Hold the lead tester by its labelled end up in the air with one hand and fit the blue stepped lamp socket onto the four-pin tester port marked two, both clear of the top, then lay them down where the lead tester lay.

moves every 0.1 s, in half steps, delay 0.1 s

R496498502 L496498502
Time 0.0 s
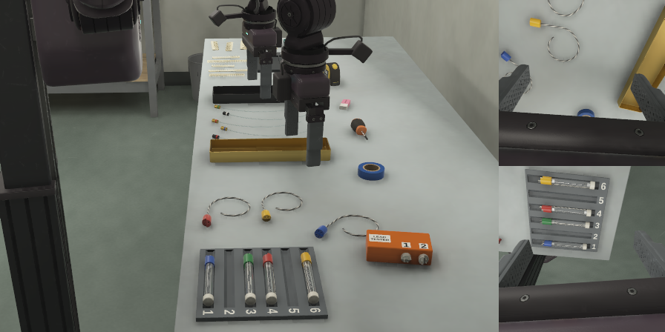C526 R519614494500600500521500402110e456523459 L504622588500600500479500598110e465504636

R496502502 L496502502
R496510502e505512502 L498512501e504516498
R498524501e503526501 L499526503e502530499
R498534501e503538501 L499536503e501540497
R498544501e504544500 L498544501e503544496
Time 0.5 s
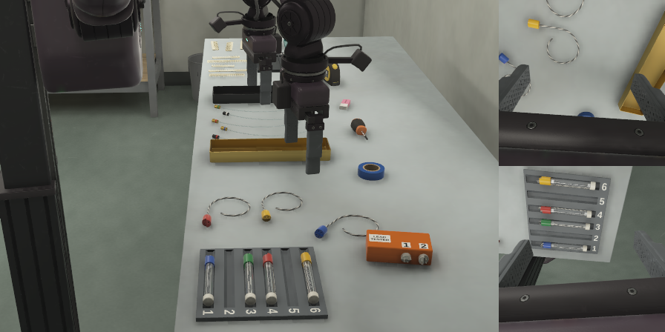C526 R519619494500600500521500402110e457526459 L504626588500600500479500598110e466507636

R496552502e508548498 L496552502e509550496
R496548502e506544499 L496548502e507546496
R496540502e505540502 L496540502e503542496
R496536502e504538503 L496538502e502542499
R496538502e503540501 L496538502e502542499
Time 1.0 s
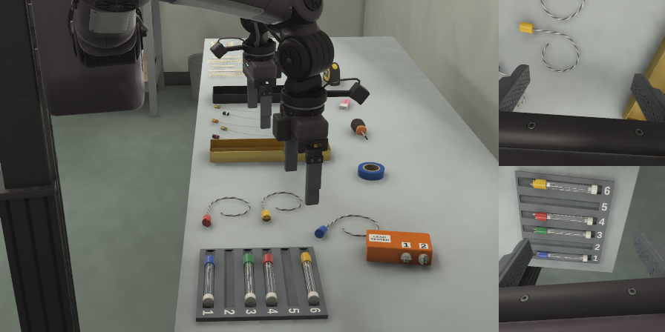C526 R519632494500600500521500402110e457538459 L504639588500600500479500598110e466519636

R496538502e504542500 L496540502e504542498
R498536501e503540501 L498536501e501540497
R498538501e504540503 L498538501e501542497
R496540502e504542503 L498540501e502544499
R496540502e503542501 L496540502e502544499
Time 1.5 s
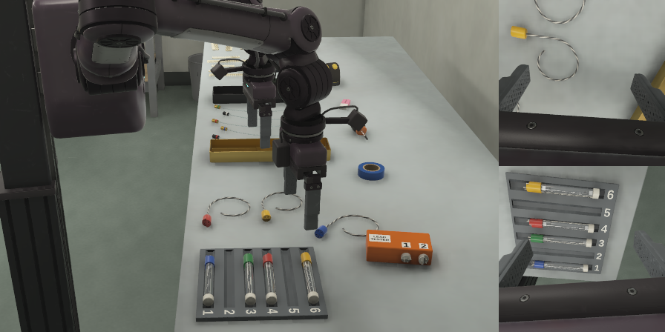C526 R519643494500600500521500402110e457549459 L504651588500600500479500598110e466530636

R496540502e503542501 L496540502e504544498
R498536501e503540501 L498538501e502542499
R498532501e501538502 L498534501e499540498
R498522501e499532503 L499524503e496532500
R496510502e501516502 L497510504e497518499
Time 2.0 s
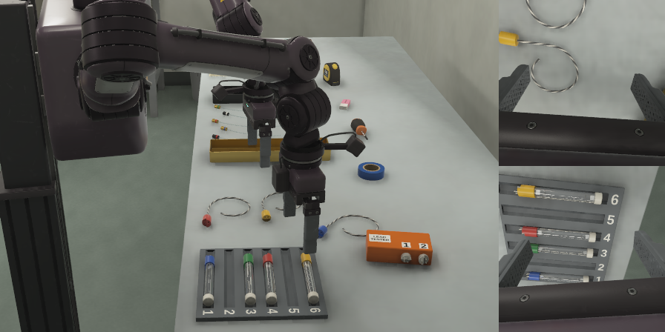C526 R519654494500600500521500402110e457560459 L504661588500600500479500598110e466542636

hold
hold
L498502501
hold
hold
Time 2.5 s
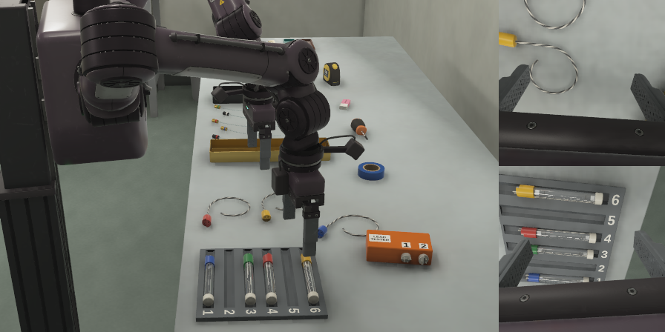C526 R519654494500600500521500402110e457562459 L504662588500600500479500598110e465544636

R503498505 L501500497498498501500
R507498510499502498489 L504500491495494503479
R518498518500506496500 L513498482487488506500
R532498529498508492479 L523498470481484512460
R543500537498512492500 L532500462477478516460
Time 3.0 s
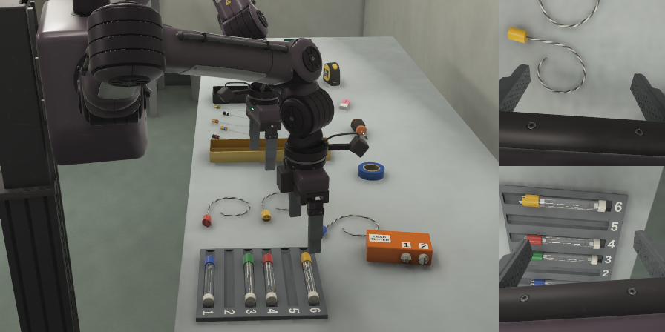C526 R523654497502600500518500402109e459562460 L507662585496600494473505596102e467546638

R551500544499514489480 L538500454473474518460
R555498547501512488500 L540496451472474521470
R552496546501512488500 L539494449473474522500
R552498546501514488500 L539496449474474524500
R553498547501514488500 L539496449474474524500
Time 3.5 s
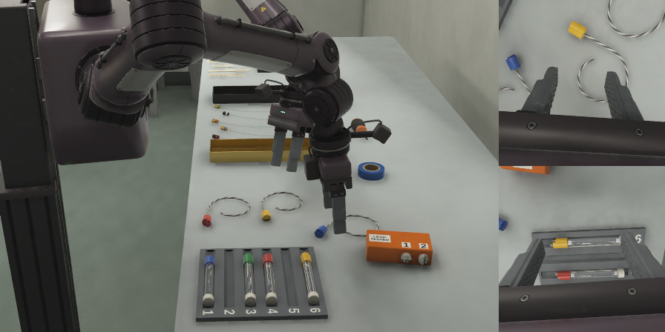C526 R537654508511599498505498400082e471559468 L518661571482593467448519583051e478559644

R552500546501512488500 L540496451475474526500
R552502546501512488500e547508532 L540496451476476528500
R548510543502512490500e552526523 L538504452477478530500
R545520540502512490500e554536518 L538516452477478530500
R539526534502510490500e548538516 L537526453479480529500
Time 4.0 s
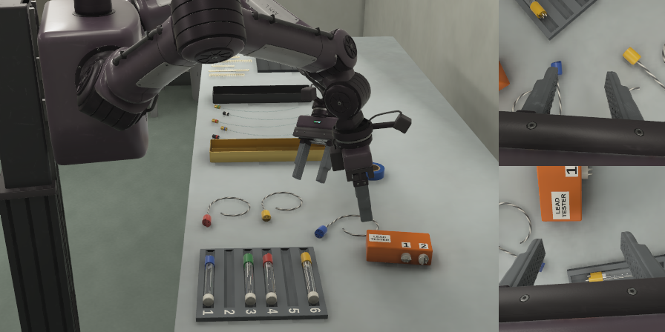C526 R552656521520598497493499400082e484560477 L530662557469575442425518564051e487578645

R532530529500508491500e539528521 L532534462482484527500
R521524521501506493500e530520521 L521528471487488520500
R512514514e520510517 L512518483490492512500
R504504507501502497500 L504508491
R499500503
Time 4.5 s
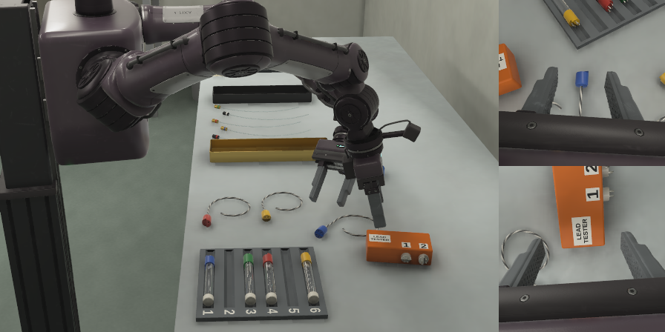C526 R560663526525597496487500401082e492566481 L537669549463560429416510553051e492598637

L496498502500500500500
hold
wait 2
R496498502
R495496503
L495498503
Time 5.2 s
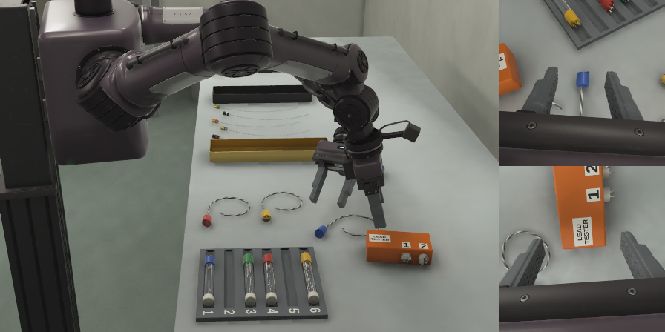C526 R560663527526597496486500401082e493566481 L537669549463560429416510553051e492599637

hold
hold
R500510500 L498504501500500500496
R502524499 L497512499500500500487
R504540500 L495524498
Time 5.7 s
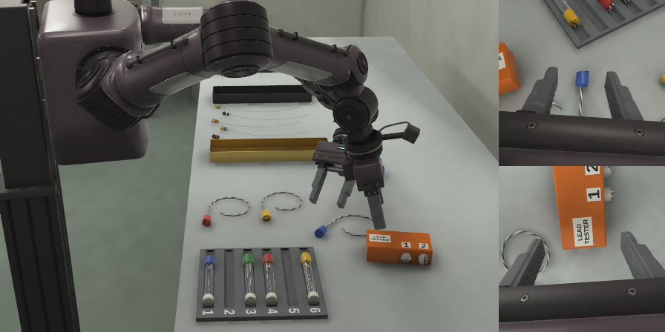C526 R560665527526597496486500401082e493566481 L537670549463560429416510553051e492599637

R506550499 L494532496500500500480
R506554499 L495534494
R504550500500500500500 L491534491
R503542501 L487530484
R500532500 L486524480
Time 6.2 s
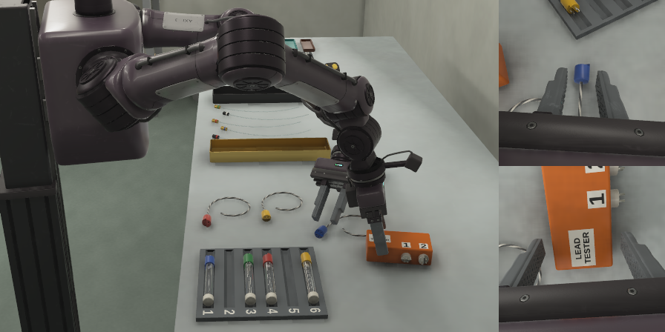C526 R562679526525597496486500401082e498572484 L536679546463560429416510553031e492604634

R500520500 L488514486499500498500
R500510500 L491506491
hold
hold
R497498504500500500460 L496498502500500500469
R496498502500500500460
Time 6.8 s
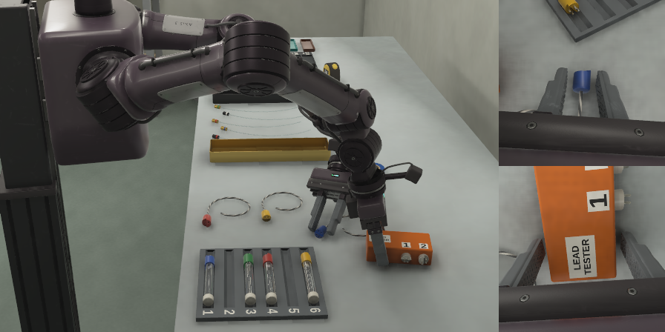C526 R562683526525597496486500401082e500574485 L534682543463560429416511553031e492607631

R498498501500500500460
hold
hold
hold
R496498502500500500460
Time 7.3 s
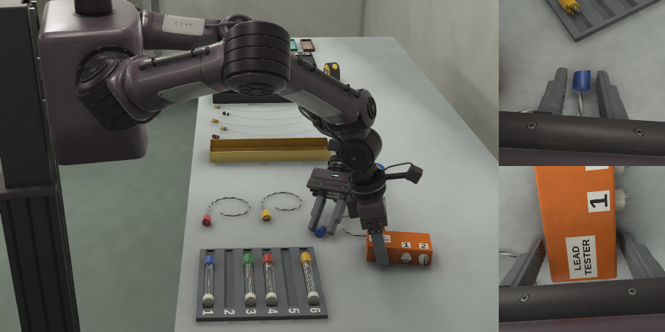C526 R563683526525597496486500401074e500574485 L534682543463560429416510553031e492607631

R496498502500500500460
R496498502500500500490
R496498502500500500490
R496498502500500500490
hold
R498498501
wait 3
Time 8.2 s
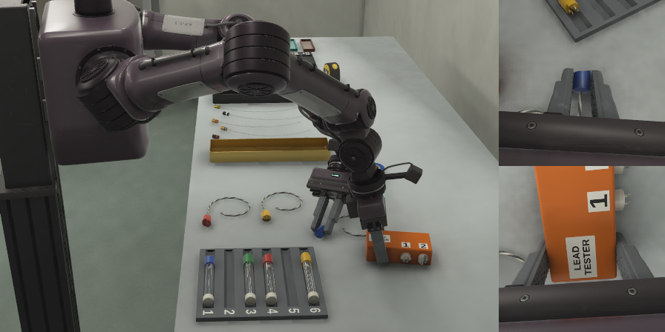C526 R562683526525597496486500401064e500574485 L534682543463560429416511553018e492607631

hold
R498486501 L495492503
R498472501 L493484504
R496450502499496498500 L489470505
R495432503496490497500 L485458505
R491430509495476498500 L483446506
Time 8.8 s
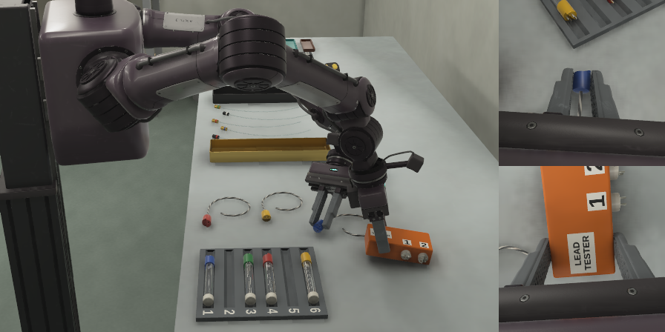C526 R563676526526596497488500401065e498572484 L533678543463560429416511553018e492604634

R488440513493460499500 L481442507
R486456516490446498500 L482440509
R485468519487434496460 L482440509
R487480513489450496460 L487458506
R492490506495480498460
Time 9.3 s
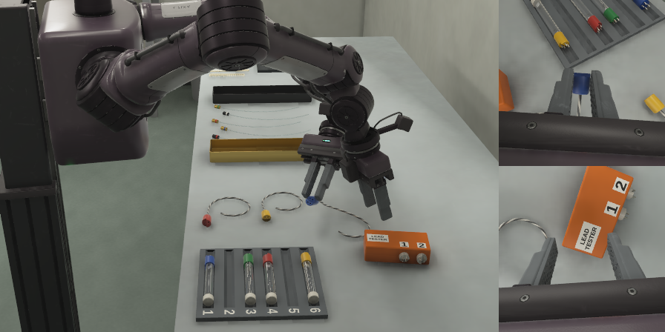C526 R559663530529596501534490406054e491564482 L529663545463560429416511553017e491594642

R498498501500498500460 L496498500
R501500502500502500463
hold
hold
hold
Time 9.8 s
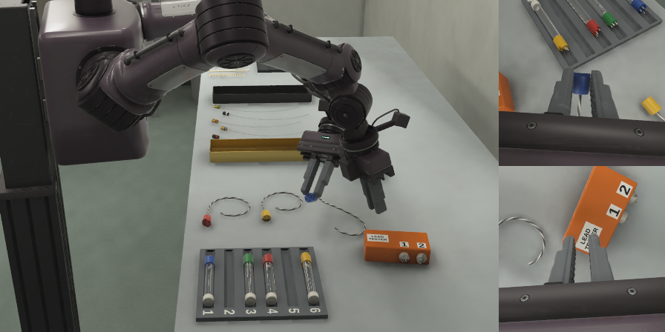C526 R560662530529596501537489408009e491563482 L529662545463560429416510553017e491593643

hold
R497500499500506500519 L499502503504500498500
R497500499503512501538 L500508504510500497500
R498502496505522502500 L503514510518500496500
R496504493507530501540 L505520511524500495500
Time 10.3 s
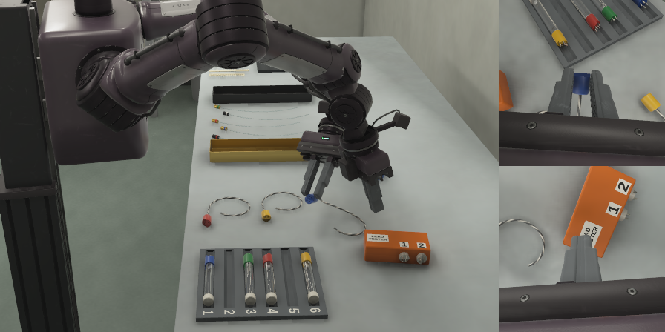C526 R559663530529596500531491405000e491563482 L529663546464564432416509553017e491592641

R496504493508536503540 L506526513528498493500
R496504493506538504540 L507526514528498493500
R496506493505536502540 L507526514528498493500
R497506495507532501540 L507528514526498494500
R497502495505524502527 L504534509518500496500
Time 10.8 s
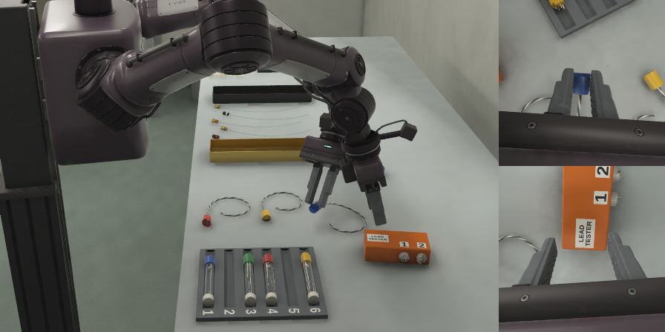C526 R559665528526596497498498400062e493565482 L532671549469581451415500553017e490586631

R496500497503516501500 L501538506512500496500
L498536505
R496498502500502500500 L497528504
R496498502 L496518502
L496510500500500500519
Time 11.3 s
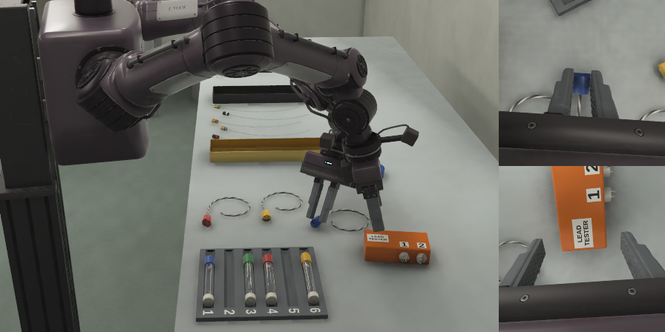C526 R559665527525597497487500401082e493566481 L533680550470585457415497553017e491588625

hold
hold
hold
hold
hold
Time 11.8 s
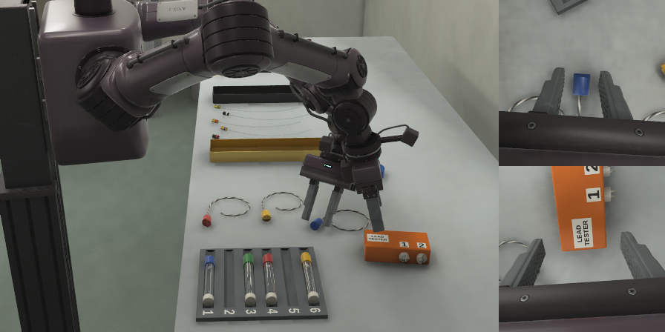C526 R559665527525597497487500401082e493566481 L532681550470585457415497553036e491589624

L497498504497500499500
L499496503492500502500
L500494504486500503500
L499494507476502505500
L499494507470502508500
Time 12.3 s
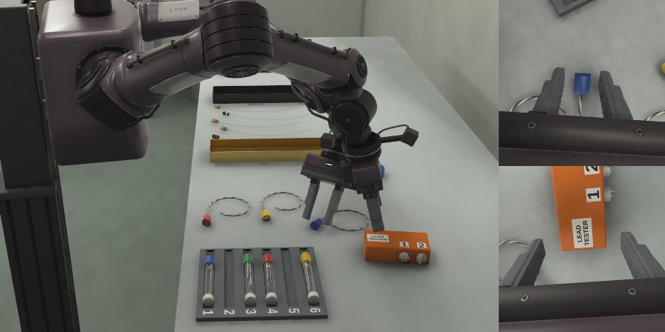C526 R559665527525597497487500401082e493566481 L533681550469581450416500554036e491591628

L499492507466502508500
L499490507468502507500
L499492507474500506500
L501494506481500503500
L500496504489500501500
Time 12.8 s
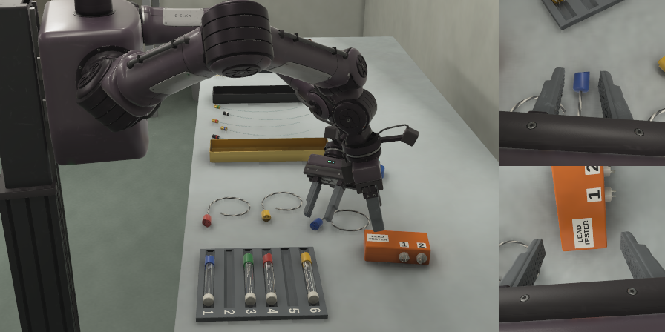C526 R559665527525597497487500401082e493566481 L533679552463562431416509553036e492600639

hold
hold
R498506501 L496498500
R501518502 L496500500500500500497
R504530500 L496504500
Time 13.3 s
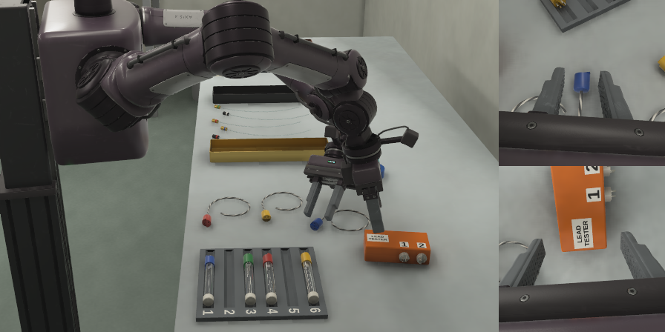C526 R559666527525597497487500401082e493566481 L533679552463560429416511553036e492602640

R506540499 L496506500
R504546498 L496508497
R504546498 L496508497500500500497
R503542501 L495506498
R501534502 L495506498
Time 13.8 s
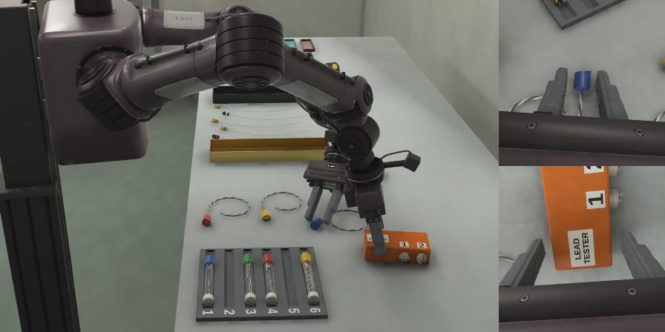C526 R561679526525597497487500401082e497571484 L533681551463560429416510553030e492603639

R501520502
R498510501 L496502500
hold
hold
R498498501500500500460 L496498502498500501470
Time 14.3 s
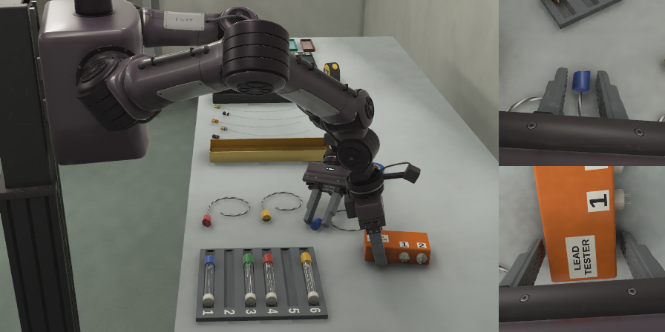C526 R562683526525597497487500401082e500574485 L533682550463560429416510553030e492604639

R498498501500500500460
R498498501500500500460 L499498503500500500500
hold
hold
R496498502499500498460
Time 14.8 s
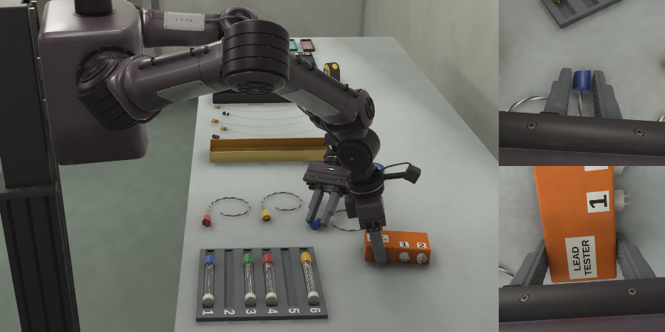C526 R562683526525597497487500401064e500574485 L533682551462560429416510553019e492605638

R496498502499500498490
R496498502500500500490
R498498501500500500490
L496498502
hold
hold
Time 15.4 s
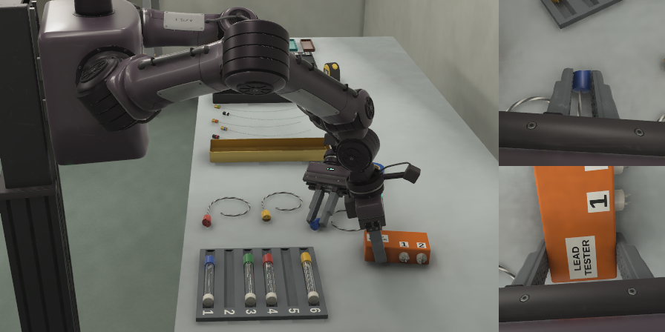C526 R562683526525597497487500401064e500574485 L533682551462560429416510553018e492605638

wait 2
R498486501 L496490502
R498470501 L494482501
R497448504499496498500 L490466503
R497428504496490497500 L487454504
R499418503492476493500 L487442506
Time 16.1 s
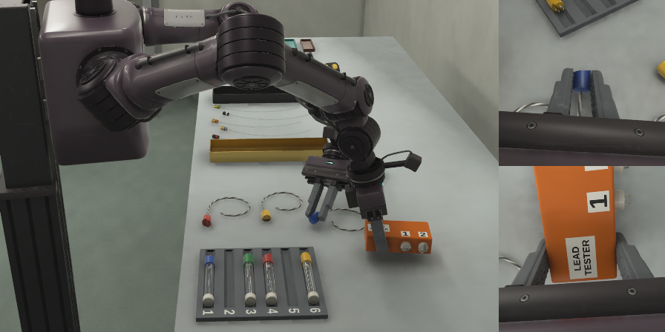C526 R562675526526596497490499401064e498571484 L532677551463560429416510553018e492602640

R502418504488460490500 L487434504
R504424503482446487500 L487432506
R504432504476436483500 L487434504
R504436504470432481500e474476493 L491434504500500500500
R504434504469432482500e476490483 L498434505500498500500
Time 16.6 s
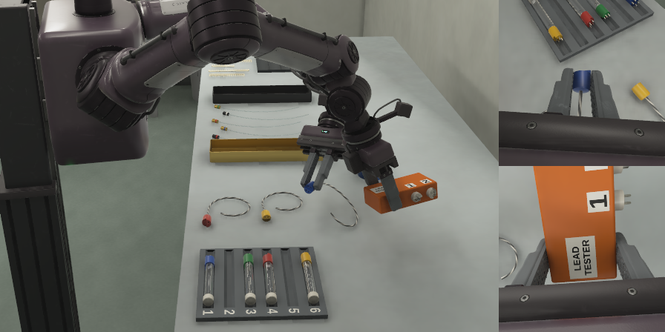C526 R563655527539592497535482408064e489561481 L529660552463560429416510553018e490591647

R504434504466432481500e475488486 L508438507502494499500
R505434506463434480500 L520440508503490496500
R505434506462436481500 L528444511504486496500
R504434507459436480500 L534446510504484496500
R504434507456438479500e477492489 L538446510504484496500
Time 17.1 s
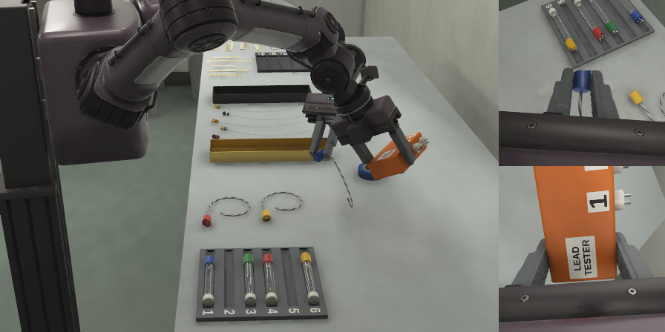C526 R565637528557582498574448458064e480556477 L535644553471563428412511545018e487582651

R504434504454440480500e481500485 L538444510504484496500
R504434504453442481500e479492493 L540444509504482494500
R504434504450444480500 L538446510504482494500
R504434507447446479500 L538446513503482496500
R502432508445448479500 L539442512503482496500
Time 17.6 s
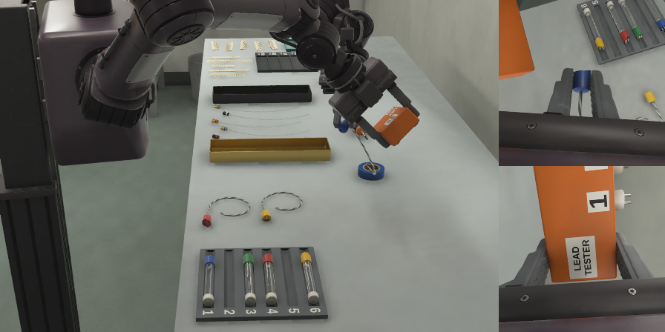C526 R567620529572570499567431529064e472552474 L546629556486567427406514531018e485575651

R503432505443452479500e487500491 L538444510504484496500
R503432505443454479500 L538446508504484494500
R504434503440456479500 L538446508502482495500
R503434505440458479500 L537446511502482495500
R501438506444464481500 L533450508502484495500
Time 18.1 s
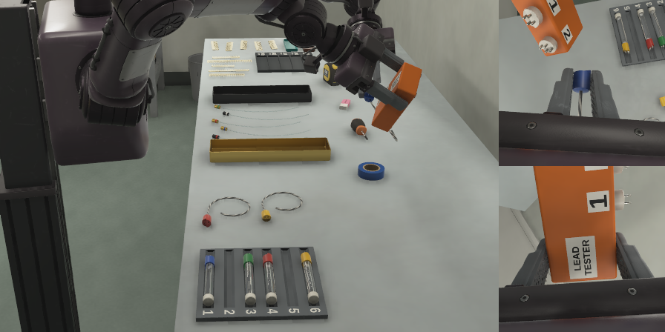C526 R569602530584554500528456585064e465550473 L558614558500569427403517515018e483569647

R499446507452470484500e489498496 L529458499501486497500
R500464504465480488500e504512489 L520472486501490497500
R500478500479488493500e507510492 L509486473
R498488501489494496500e505504497 L502496468
Re505500502 L496500470499498498500
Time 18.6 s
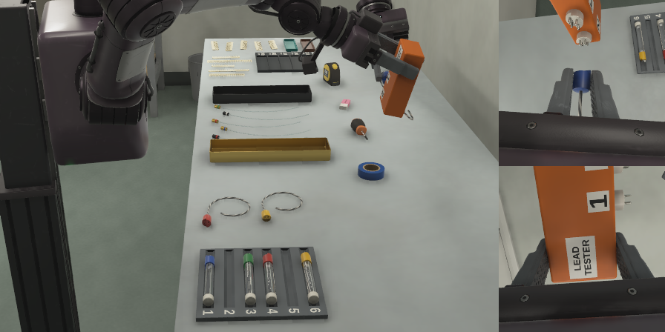C526 R569592531590544501505486599064e462549472 L564606554508570429402519507018e483566640

L495502480
L493500490
hold
hold
hold
